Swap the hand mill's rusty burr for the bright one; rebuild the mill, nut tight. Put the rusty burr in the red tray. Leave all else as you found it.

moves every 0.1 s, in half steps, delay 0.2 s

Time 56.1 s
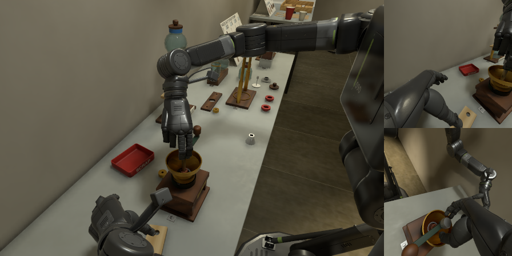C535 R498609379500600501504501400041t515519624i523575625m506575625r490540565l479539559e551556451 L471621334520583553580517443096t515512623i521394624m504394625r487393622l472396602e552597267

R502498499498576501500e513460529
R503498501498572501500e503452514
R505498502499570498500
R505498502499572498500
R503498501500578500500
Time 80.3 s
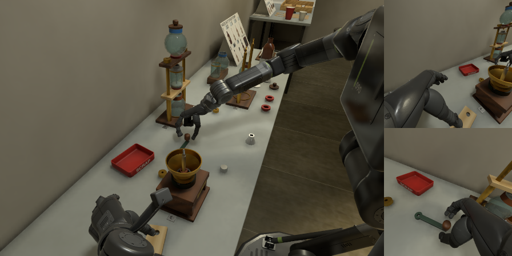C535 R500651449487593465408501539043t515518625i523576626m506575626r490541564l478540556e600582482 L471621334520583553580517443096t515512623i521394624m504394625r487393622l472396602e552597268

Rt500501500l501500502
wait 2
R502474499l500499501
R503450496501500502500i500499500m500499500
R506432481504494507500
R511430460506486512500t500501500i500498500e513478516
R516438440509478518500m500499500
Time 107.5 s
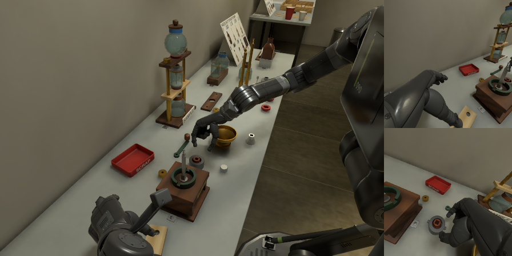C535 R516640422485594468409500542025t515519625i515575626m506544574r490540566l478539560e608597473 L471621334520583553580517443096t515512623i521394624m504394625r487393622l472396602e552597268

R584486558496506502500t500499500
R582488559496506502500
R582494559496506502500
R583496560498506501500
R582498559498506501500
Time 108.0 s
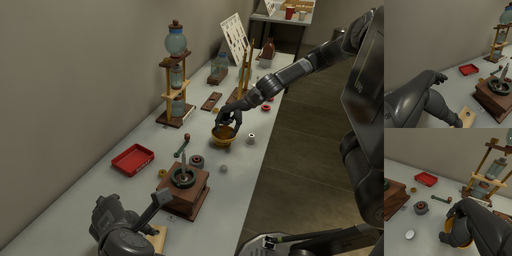C535 R538636437481592467412499547026t515519625i515575626m506544574r490540566l478539560e630581486 L471621334520583553580517443096t515512623i521394624m504394625r487393622l472396602e552597268

R582502559496506502500
R582504559496504500500
R581506557496504500500
R573506550496506500500
R559504539
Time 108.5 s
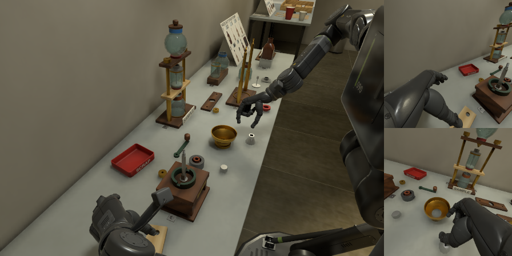C535 R560636453478591465414499552026t515518625i515575626m506544574r490540566l478539560e643551495 L471621334520583553580517443096t515512623i521394624m504394625r487393622l472396602e552597268

R540502529
R522500516
R507498505500502500500
R500498500
hold
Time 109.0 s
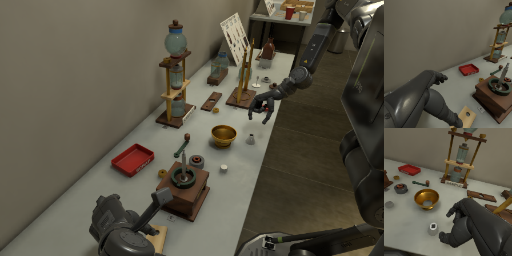C535 R572637461477591464416500554026t515518625i515575626m506544574r490540566l478539560e638532496 L471621334520583553580517443096t515512623i521394624m504394625r487393622l472396602e552597268

hold
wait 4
R497500499
hold
hold
hold
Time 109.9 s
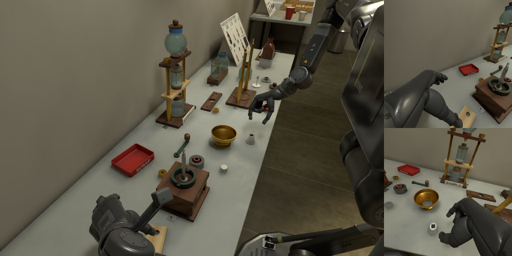C535 R572638461477591464416500554026t515518625i515575626m506544574r490540566l478539560e638533496 L471621334520583553580517443096t515512623i521394624m504394625r487393622l472396602e552597268

R492512493500490500500
R485526485500478500500
R481536481500472500500
R480540479500470500500
R480540479500474500500
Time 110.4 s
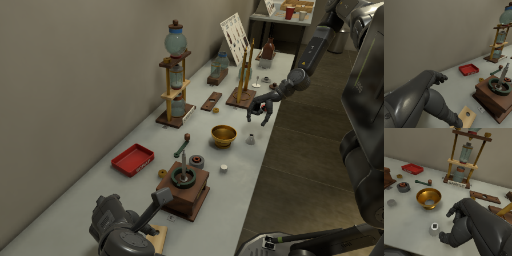C535 R570640459480591463412500548026t515518625i515575626m506544574r490540566l478539560e639537496 L471621334520583553580517443096t515512623i521394624m504394625r487393622l472396602e552597268

R484536481500480500500
R488530486501488502500
R494524489
R499512494500498500500
hold
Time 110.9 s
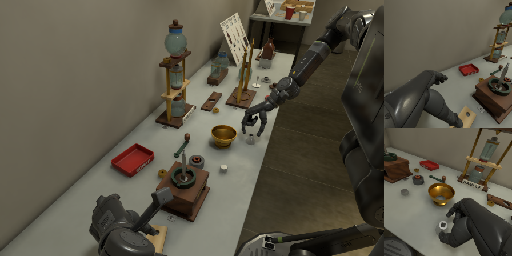C535 R566651454488590459404500529026t515518625i515575626m506544574r490540566l478539560e644553494 L471621334520583553580517443096t515512623i521394624m504394625r487393622l472396602e552597268

hold
R500500500t500503500i500496500
Rt500506500i500494500
Ri500494500
Rt500505500i500494500
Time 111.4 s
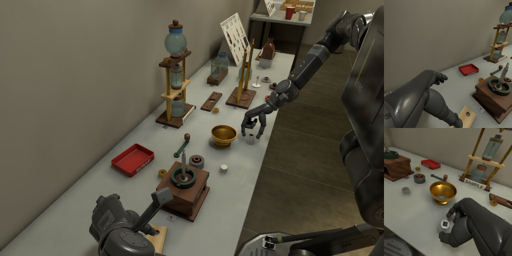C535 R566652454488590459404500528023t515520625i515573626m506544574r490540566l478539560e644555493 L471621334520583553580517443096t515512623i521394624m504394625r487393622l472396602e552597268

Rt500504500i500494500
Rt500504500i500494500
Rt500505500i500494500
Rt499500500i500493500
Rt500501499i500497499
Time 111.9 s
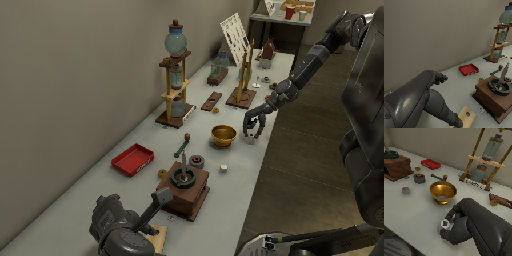C535 R566652454488590459404500528012t515527625i516564626m506544574r490540566l478539560e644555493 L471621334520583553580517443096t515512623i521394624m504394625r487393622l472396602e552597268

Rt500508498i501492497m500500499r500500499l501500499
Rt501516496i502488495m500500497r500500497l501500497
Rt502520494i503484494
Ri503484494m500500497r500500497l501500497
Rt502518495m500500497r500500497l500500498
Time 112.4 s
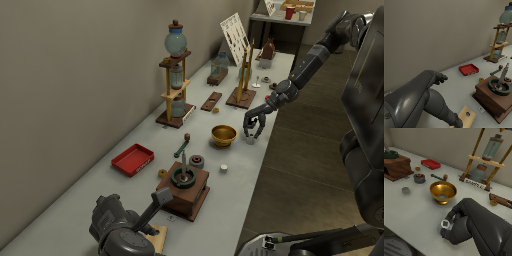C535 R566652454488590459404500528009t515528624i515561625m507544573r490540565l479539558e644555493 L471621334520583553580517443096t515512623i521394624m504394625r487393622l472396602e552597268

Rm500500497l500500498
Ri502483494m500500497r500500497l500500498
hold
Rm500500497r500501497l500501498
hold
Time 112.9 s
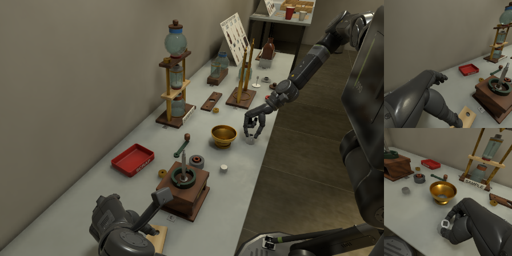C535 R566652454488590459404500528009t515529624i515561625m507544568r490540560l479540554e644555493 L471621334520583553580517443096t515512623i521394624m504394625r487393622l472396602e552597268

Rm500500497l500501498
Rm500500497r500501499
R500494500
R500474500
R497452499m500501499r499501499l500501499
R489434492500502500500
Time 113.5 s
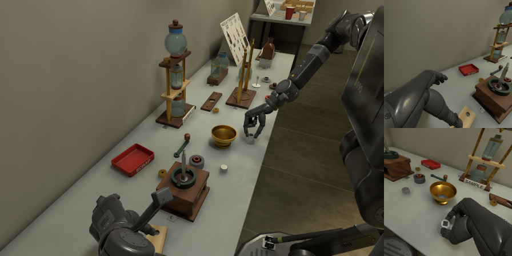C535 R566652454488590459404500528009t515529624i515561625m507544563r490541557l478541552e644555494 L471621334520583553580517443096t515512623i521394624m504394625r487393622l472396602e552597268

R480426483
R462432470500504500500
R447446460500506500500
R438450451500506500500
R433446445500506500500
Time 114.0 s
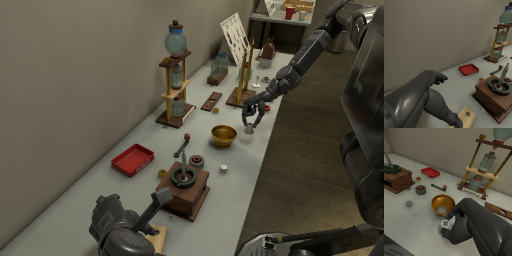C535 R560635449487591460405500531009t515529624i515561625m507545562r490542556l478542551e641544496 L471621334520583553580517443096t515512623i521394624m504394625r487393622l472396602e552597268

R428442440500506500500e473590487
R426440437500506500500e453598484
R428442436500506500500e435602475
R427444434500508500500e417606466
R431448432500508500500e403596456
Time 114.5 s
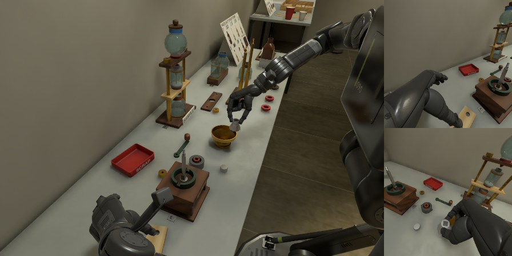C535 R542621435485591461407500536009t515529624i515561625m507545562r490542556l478542551e637564493 L471621334520583553580517443096t515512623i521394624m504394625r487393622l472396602e552597268

R432450430500510500500e388586445
R433452427500510500500e380570438
R436454425500510500500
R438456420500510500500
R440460416500510500500
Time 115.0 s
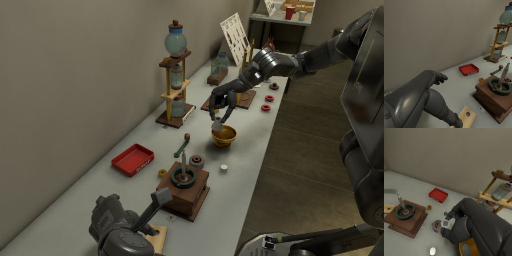C535 R523608416482591462410500543009t515529624i515561625m507545562r490542556l478542551e610588481 L471621334520583553580517443096t515512623i521394624m504394625r487393622l472396602e552597268

R442462415501510502500
R447464415501510502500e399502415
R455470426500510500500e416494426
R467478445498508501500
R482486466
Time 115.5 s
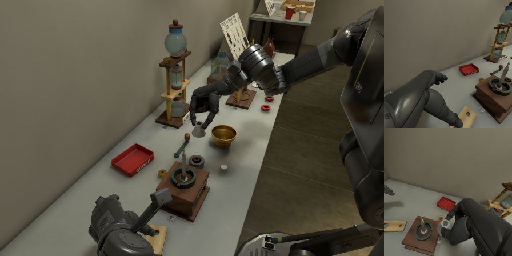C535 R508599394478591464414500551009t515529624i515561625m507545562r490542556l478542551e580595459 L471621334520583553580517443096t515512623i521394624m504394625r487393622l472396602e552597268

hold
R502496499500500500500
R502498504
hold
hold
